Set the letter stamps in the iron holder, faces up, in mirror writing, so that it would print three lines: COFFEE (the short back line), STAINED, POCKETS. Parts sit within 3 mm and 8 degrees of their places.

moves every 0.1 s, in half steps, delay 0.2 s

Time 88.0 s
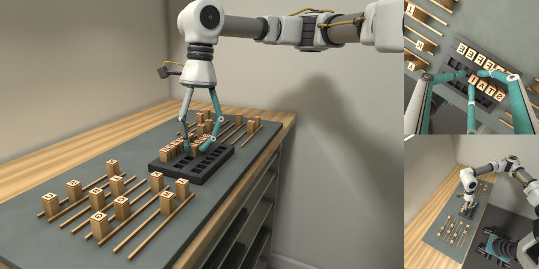C522 R494571410491599485546517587032t500477700i519512700m480511700e578508463

R488456492
R460450481
R430456470
R403472458
R388486452
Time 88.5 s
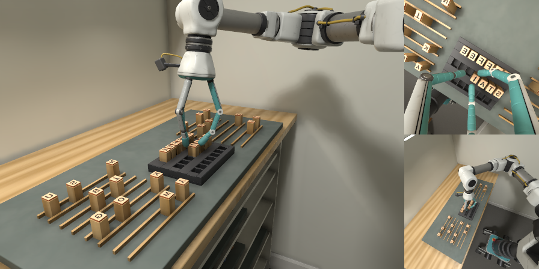C522 R488564408491598485546517587032t500477700i520511700m481511699e571506461

R384494449502500500500
R382498450502502500500
R384498449502502500500
R390502452e403492442
R406510460
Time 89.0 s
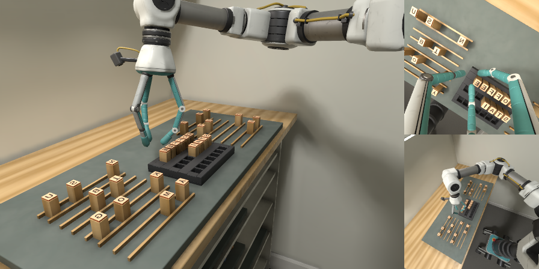C522 R464563398492599486547516587032t500477700i520511700m481511699e546505451

R430516470
R460516483
R484510491
R497504496500500500500
hold
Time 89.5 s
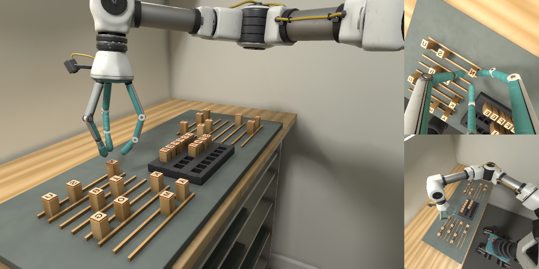C522 R450565393492599486547516587032t500477700i520511700m481511699e534505443

hold
hold
hold
R499512492
R498526488
R496532487
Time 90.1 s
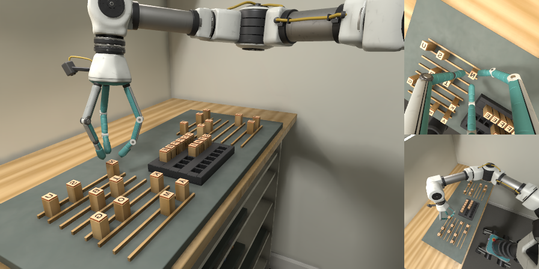C522 R450566393493599486547516587032t500477700i520511700m481511699e534505443

R496528489t500503500i497499500m502499500
R496518490t500509500i492496500m506496500
R499512492t500512500i490494500m510494500
Rt500502499i497498499m502499499
Rt500501498i494498497m505498497
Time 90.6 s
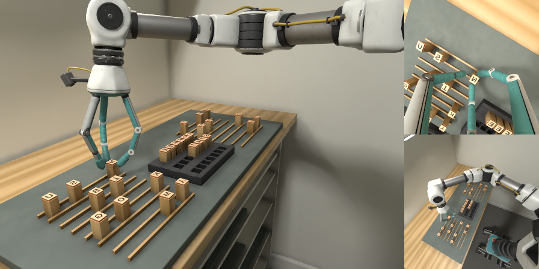C522 R449572391493599486547516587022t500484700i515509700m484509699e533508442

R502500498
Rm506498498
Ri494499498
R502496498
R502480498
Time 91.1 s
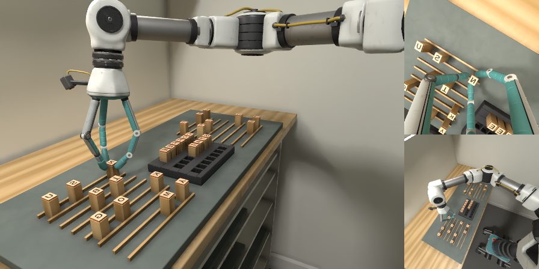C522 R449572391493599486547516587018t500487698i514506699m484507698e533508442

R502458498m506499499
R510432500
R525420506
R558428516
R590450529
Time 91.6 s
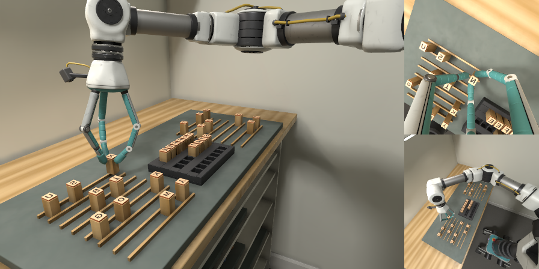C522 R450565391493599486547516587018t500487698i514506699m484507699e534504443

R614472537
R625488541
R627496541
R625498539
R611502533
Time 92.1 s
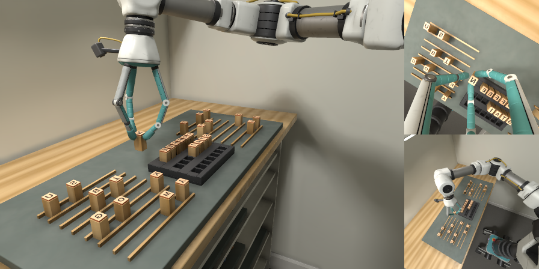C522 R472557399492599486547516587018t500487698i514506699m484507699e552502455

R594504528
R562506518502500498500
R534504508
hold
hold
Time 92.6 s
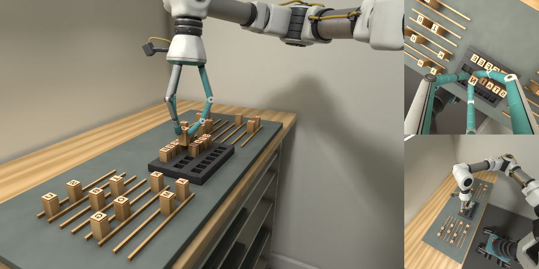C522 R490558405492599486547516587018t500487698i514506699m484507699e569504461

hold
R502498498500500500500
hold
hold
hold
R500512500494502501500
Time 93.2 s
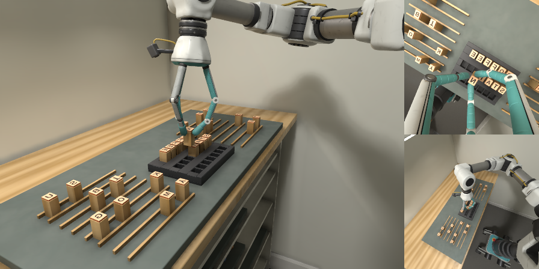C522 R491559405492599486547516587018t500487698i514506699m484507699e570504461

R498526500490504500500
R500538502e523518504
R500538500
R500532498
R501524496
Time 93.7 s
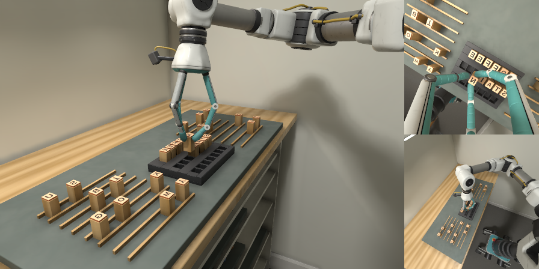C522 R490564405492598482548519585018t500487698i514506699m484507699e572506462

R501520496
R501516496
R502518498
R502518498
R502514498
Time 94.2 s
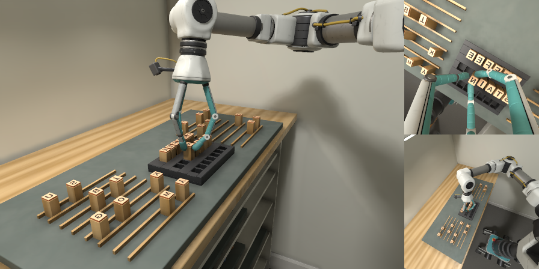C522 R491569405492598482548519585018t500487698i514506699m484507699e572508462

hold
hold
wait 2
Ri495499498
Rt500497500i498501499m502501499
Rt500492501i503504500m498503500
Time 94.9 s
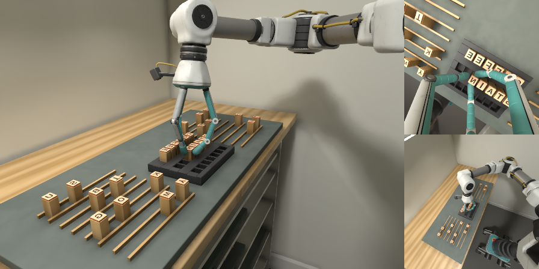C522 R491571405492598482548519585017t500487698i514506699m484507699e573509462

Rt500491502i505505501m497504501
Rm497504501
Rm498502501
R500490498
R500472498
R507456507
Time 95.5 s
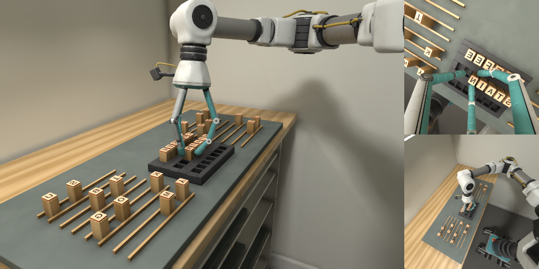C522 R491571405492598482548519585032t500478700i519511699m481512700e573509462

R530452531
R555458557
R573472581
R582484589502500500500
R585494595
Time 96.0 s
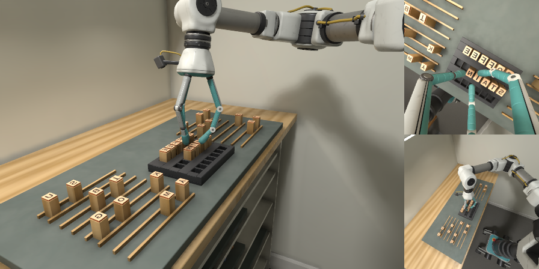C522 R496563412492598482548519585032t500478700i519511699m480512700e583506464

R585498595504498499500
R585498595
R585498595504498499500
R585498595
R585498595504500499500
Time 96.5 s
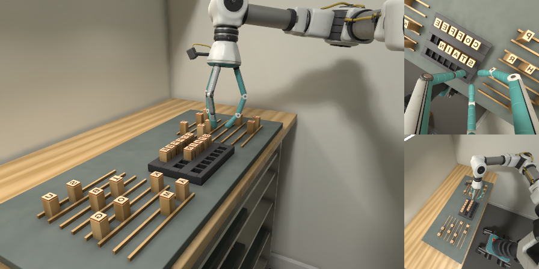C522 R514563432492598483548518586032t500478700i519511699m480512700e607504464

R585498595504500499500
R583502591504498499500
R573510579
R555514561
R532514535502500500500
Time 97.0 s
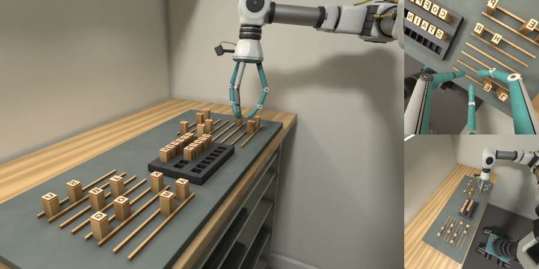C522 R533563454492599485547517587032t500478700i519511699m480512700e627501459

hold
R504504501
hold
hold
hold
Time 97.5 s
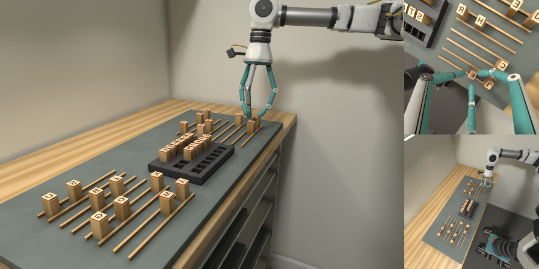C522 R537566459492599486547516587032t500478700i519511699m480512700e631500457

R499512492
R496526487
R495534485
R494528487t500503500i498499500m503498500
R496520490t500509500i493496500m508495500
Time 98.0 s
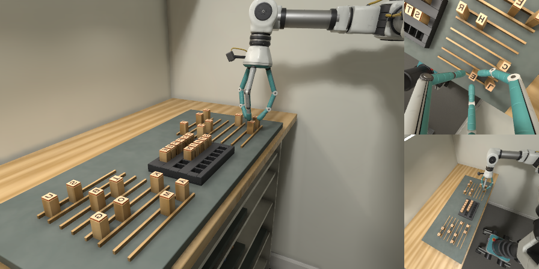C522 R536569458492599486547516587032t500478700i519511699m480512700e630501458

R497512492t500512500i490494500m510494500
Rt500504499i496498499m505497498
Rt500501498i494498497m507497496
hold
hold
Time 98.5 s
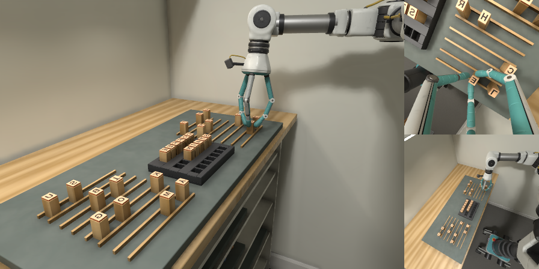C522 R536573457492599486547516587018t500487699i516507699m485506699e630501458

hold
R502494498
R502476498
R499452494
R489426484
R476416466
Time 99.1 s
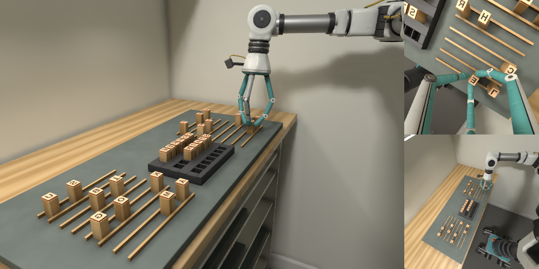C522 R536571457492599486547516587017t500488698i516507699m486506699e630501458

R451430438e445500520
R430454413e421504524
R415478395e407504526
R409490388
R409496386
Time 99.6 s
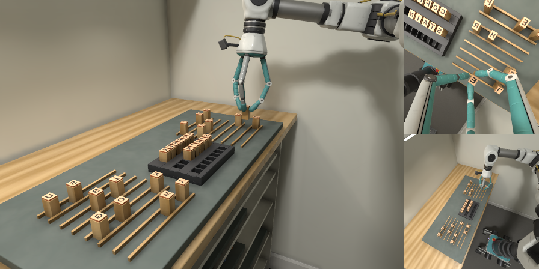C522 R527558447492599486547516587017t500488698i516507699m486506699e618501462

R409496386500500500500
R409498386
R407498386
R407498386
R409498388
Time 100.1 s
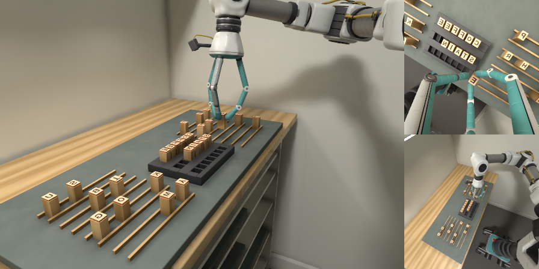C522 R506557421493599487547515587017t500488698i516507699m486506699e591503464

R419500396
R432502412e407500478
R455504441
R478504467
hold
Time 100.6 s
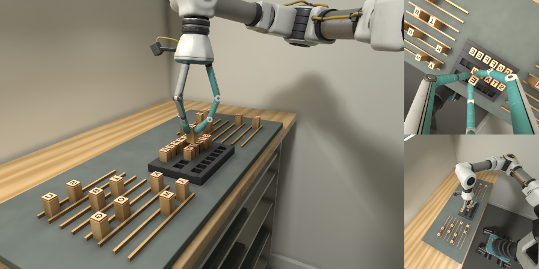C522 R490558402493599487547515587017t500488698i516507699m486506699e566503460

R499500496
hold
hold
hold
R504512497499494506500
R506528497498490513500
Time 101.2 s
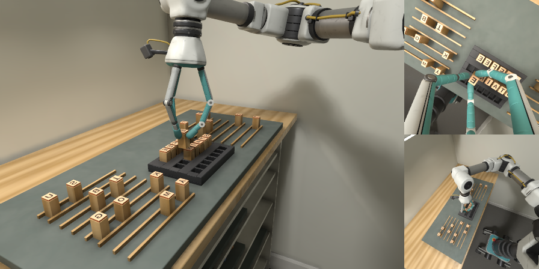C522 R488559400492599486547516587017t500488698i516507699m486506699e565503460

R506540497498490513500
R504540497
R502534498
R501526496
R501520496
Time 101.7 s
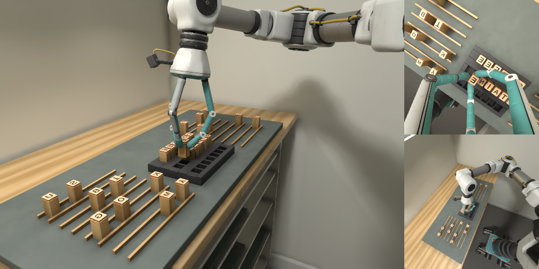C522 R488566400487598485542519589017t500488698i516507699m486506699e569507461

R499516496
R500518498
R502518498
R502514498
hold
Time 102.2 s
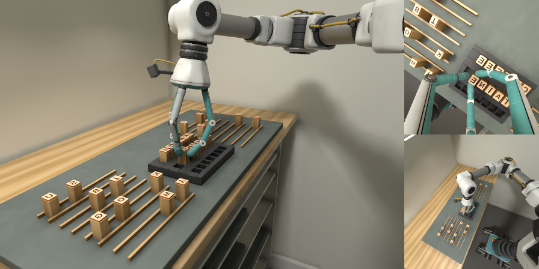C522 R488570400487598485542519589017t500488698i516507699m486506699e570509461

hold
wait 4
Rm506499499
Rt500498500i496500499m503501499
Rt500493501i501502500m499504500
Rt500491502i503504501m496505501
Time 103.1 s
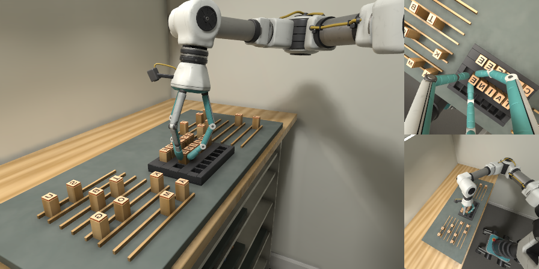C522 R488571400487598485542519589018t500487698i516507699m485506699e570510461

Ri504504501m496505501
hold
R502494498t500499500i501501500m498501500
R502478498m499500500
R502460502500502500500
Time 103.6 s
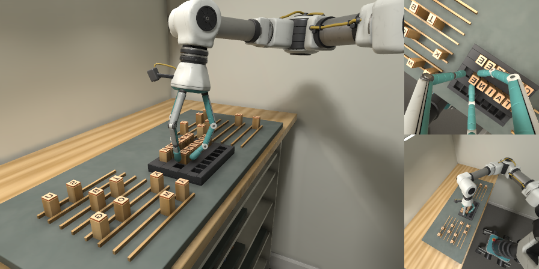C522 R488571400487598485542519589031t500478700i520511700m481512700e570510461

R506450525500512500500
R512452555500528500500
R515466585500554498500
R519480598500580498500
R520492604500604498500e573484512
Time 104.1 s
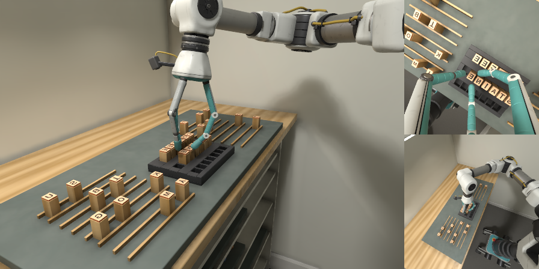C522 R489564406486598486550519584032t500478700i519511700m480511700e575506462

R520496606500618498500e566484509
R520496604500626498500e556486507
R518498604500628498500e545490504
R518498604500630498500
R516498605498630498500
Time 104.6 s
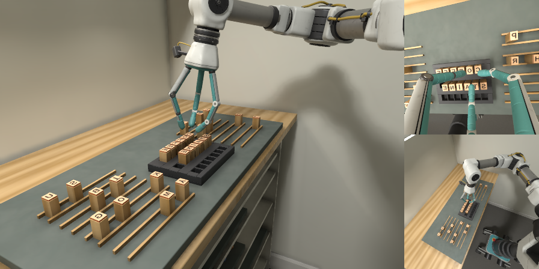C522 R493562429481598499595519524032t500478700i519511700m480511700e588503464

R516498605498630498500
R516498605498630498500
R517498607498630498500
R517496607500630500500e498494500
R515496607500630500500e490494500
